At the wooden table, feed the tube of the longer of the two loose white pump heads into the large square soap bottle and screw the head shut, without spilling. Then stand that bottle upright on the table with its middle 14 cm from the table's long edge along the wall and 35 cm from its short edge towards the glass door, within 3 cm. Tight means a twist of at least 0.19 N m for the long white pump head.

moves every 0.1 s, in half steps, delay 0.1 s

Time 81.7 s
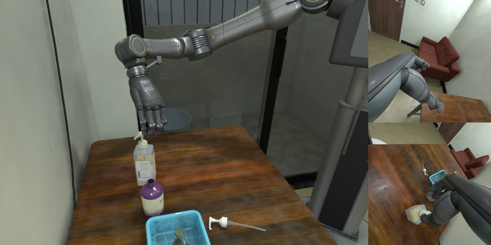C529 R468598431487599511561517423059t518517648i525594649m504594649r485595645l468597630e512549504 L647578274421552467458493590114t518513647i525376648m505376649r485375645l467377622e729603359

R461530505486470482500
R479550504491460489500
R494562501497456496500
R502566500500454500500
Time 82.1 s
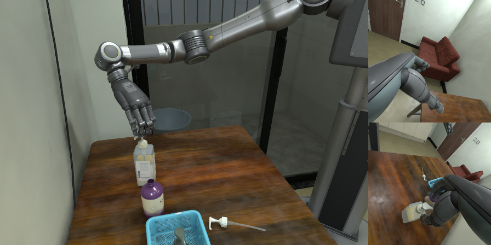C529 R461602432500600500574500432059t518517648i525594649m504594649r485595644l468597630e508549490 L647578274421552467458493590114t518513647i525376648m505376649r485375645l467377622e729603359

R504564500502456502500
R504554500504464502500
R504540500504472502500
R504524500
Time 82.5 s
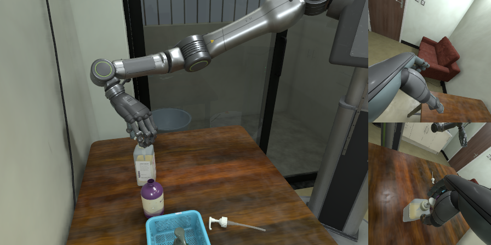C529 R460612431501600498588498453059t518517648i525594649m504594649r485595644l468597630e508551476 L647578274421552467458493590114t518513647i525376648m505376649r485375645l467377622e729603359

hold
R504502502502496502500
R504498502
hold
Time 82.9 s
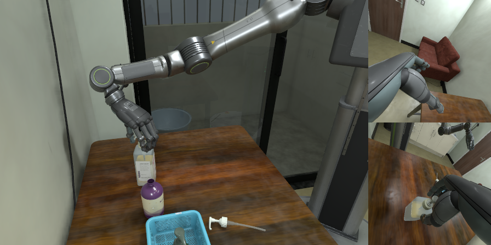C529 R460616431500600500591500459059t518517648i525594649m504594649r485595645l468597630e508552472 L647578274421552467458493590114t518513647i525376648m505376649r485375645l467377622e729603359

hold
hold
hold
R506496501
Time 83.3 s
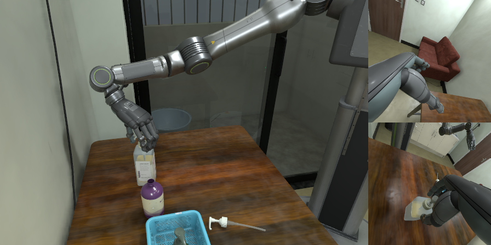C529 R460616431500600500592500460059t518517648i525594649m504594649r485595645l468597630e508552472 L647578274421552467458492590114t518513647i525376648m505376649r485375645l467377622e729603359

hold
R506496501
hold
hold
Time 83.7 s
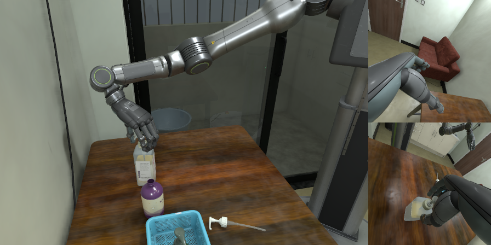C529 R461616431500600500592500460059t518517648i525594649m504594649r485595645l468597630e508552473 L647578274421552468458493590114t518513647i525376648m505376649r485375645l467377622e729603359

R504498500t500501500i500499500m500499500r500499500l500501500
R504500500500502500500t500505500i500496500m500495500r500496500l500497500
Rt500508500i500492500m500492500r500492500l500494500
Rt500511500i500490500m500490500r500490500l500490500
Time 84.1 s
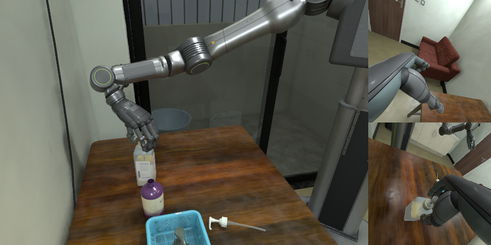C529 R461616431500600500591500459057t518518648i525593649m504593649r485594645l467597630e508552473 L647578274421552468458492590114t518513647i525376648m505376649r485375645l467377622e729603359

Rt500511500i500489500m500489500r500489500l500490500
Rt500510500i500489500m500489500r500489500l500490500
Rt500510500i500489500m500489500r500489500l500490500
Rt500509500i500499500m500495500r500495500l500490500
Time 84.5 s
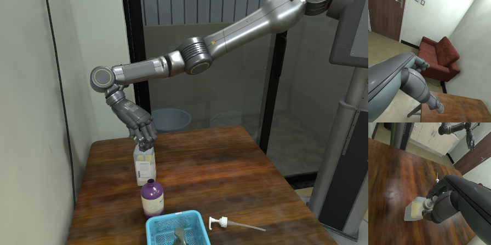C529 R461616431500600500591500459029t518532648i525579649m504578649r485579645l467583630e508552473 L647578274421552468458492590114t518513647i525376648m505376649r485375645l467377622e729603359

Rt500501499i500498499m500499499r500495500l500495500
Rt501513496i499492498m501497498r500497500l500496499
Rt502524491i499484495m501492496
Rt503533487i499480494m501490496l500498500
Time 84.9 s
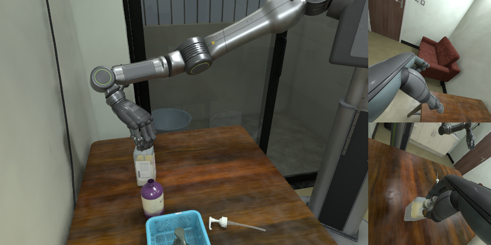C529 R461616431500600500591500459025t518534648i525578649m505577649r485573645l467575630e508552473 L647578274421552468458492590114t518513647i525376648m505376649r485375645l467377622e729603359

hold
R504496500500502500500i499480493m500489496r500498500l500499500
R504504498500512500500i499479493l500499500
R504514500502526500500r500499500
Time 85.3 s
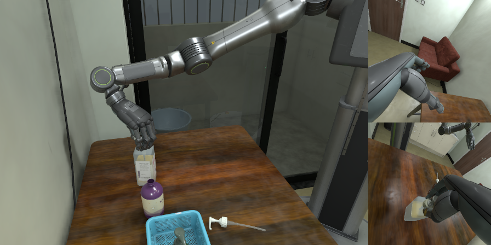C529 R461616431500600500591500459023t518536647i526578649m505577649r485572645l467574630e508552473 L647578274421552468458493590114t518513647i525376648m505376649r485375645l467377622e729603359

R504514500502552500500
R504514502500578502500
R506514503500596502500
R506514503498604500500
